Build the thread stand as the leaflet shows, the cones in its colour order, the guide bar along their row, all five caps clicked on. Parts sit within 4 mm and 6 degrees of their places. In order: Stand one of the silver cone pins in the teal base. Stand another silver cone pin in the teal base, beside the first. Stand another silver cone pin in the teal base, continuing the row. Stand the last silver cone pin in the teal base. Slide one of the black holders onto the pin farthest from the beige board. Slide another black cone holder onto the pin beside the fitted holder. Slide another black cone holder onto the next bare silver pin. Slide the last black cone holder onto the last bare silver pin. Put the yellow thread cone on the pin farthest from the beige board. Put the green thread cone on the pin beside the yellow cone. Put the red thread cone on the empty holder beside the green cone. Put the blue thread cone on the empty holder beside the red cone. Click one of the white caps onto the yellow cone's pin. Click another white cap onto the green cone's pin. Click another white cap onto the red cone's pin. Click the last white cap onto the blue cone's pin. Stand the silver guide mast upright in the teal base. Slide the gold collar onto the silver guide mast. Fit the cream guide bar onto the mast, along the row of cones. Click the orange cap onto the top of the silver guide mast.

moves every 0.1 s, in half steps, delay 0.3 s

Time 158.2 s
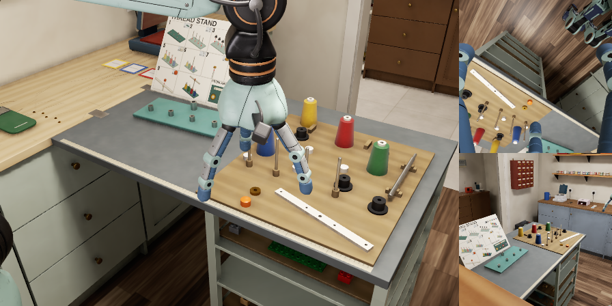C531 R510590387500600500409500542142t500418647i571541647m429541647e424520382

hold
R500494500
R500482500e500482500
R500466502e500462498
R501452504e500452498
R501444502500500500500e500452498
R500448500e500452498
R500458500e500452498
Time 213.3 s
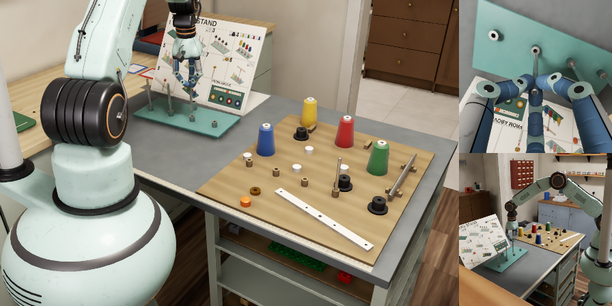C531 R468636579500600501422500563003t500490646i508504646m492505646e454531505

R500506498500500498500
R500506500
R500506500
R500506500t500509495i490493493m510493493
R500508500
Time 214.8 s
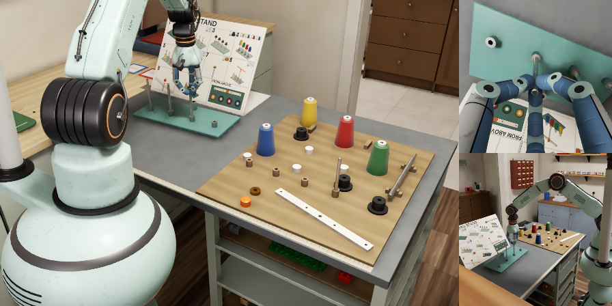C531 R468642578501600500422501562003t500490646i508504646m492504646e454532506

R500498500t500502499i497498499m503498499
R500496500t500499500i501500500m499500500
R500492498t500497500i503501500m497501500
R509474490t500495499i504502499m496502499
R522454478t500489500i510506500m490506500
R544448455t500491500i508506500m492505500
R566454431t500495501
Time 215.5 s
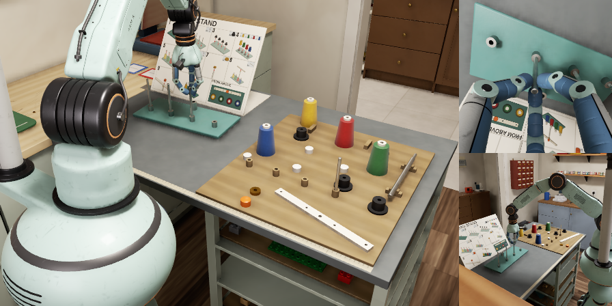C531 R468640578501600500422501562008t500487646i511505646m490505646e454532506

R579464420
R583474417
R584482413
R584486415498502500500
R584488415
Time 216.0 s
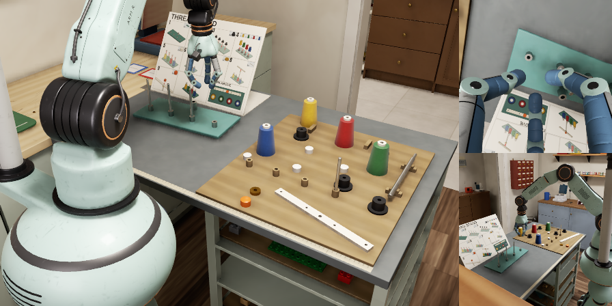C531 R484629561501600501422500562027t500478647i519511646m482510646e459520494

R582492415
R584494413498500500500
R584496415
R584500415
R584502413
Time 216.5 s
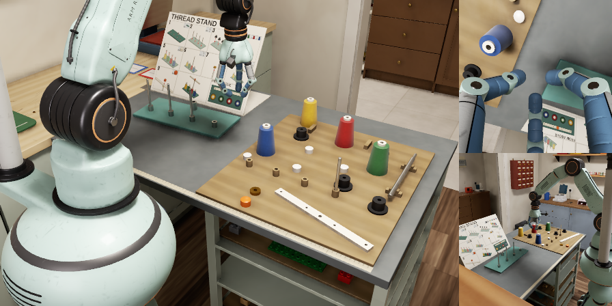C531 R508625538501600501422500563027t500478647i519511646m481510646e468512480

R586502414
R584504413
R584508413
R584510413498502500500
R584512415
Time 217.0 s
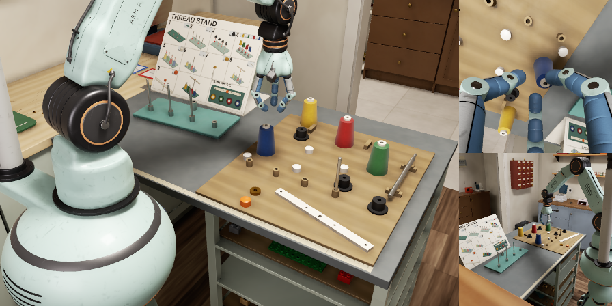C531 R531625514500600500422500563027t500478647i519511646m481510646e477511470

R584516415
R582522415
R578528422
R561534441
R540536460
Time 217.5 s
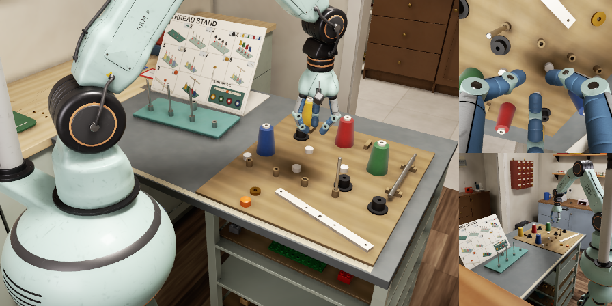C531 R555629490500600500423500564027t500478647i519511646m481510646e489515462

R519522482
R503508495500500500500
hold
hold
R500518502t500506500i497498501m503498501
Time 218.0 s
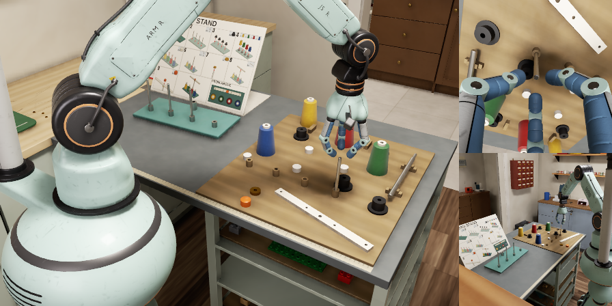C531 R567636478500600500423500564027t500478647i519511646m481510646e500522457

R500536502
R500538500t500506499i496498500m504498500
R500528500t500506500i495497500m505497500
R498514500t500505500i495497500m505497500
Rt500505500i495497500m505497500
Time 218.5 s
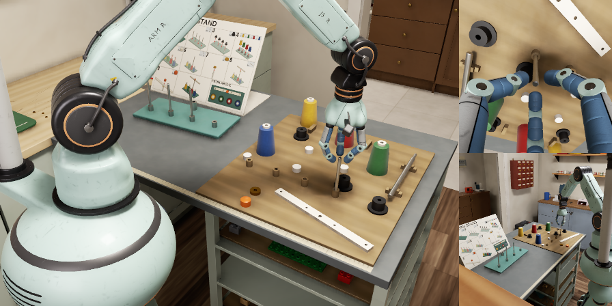C531 R566641478500600500423500564021t500483647i517510647m484509647e502524458

Rt500505500i495497500m505497500
Rt500505500i495497500m505497500
Rt500505500i495497500m505497500
Rt500503498i495497497m505497497
Rt500506495i490494493m510495493
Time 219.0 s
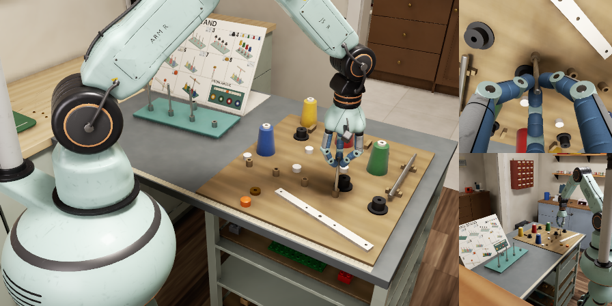C531 R566644478500600500423500564006t500491647i510506647m490506647e503525458

Rt500509493i486492490m514492490
Ri487493491m513493491
Rt500509495i488494492m512494492
R500494500t500509496
R500470502m512494493
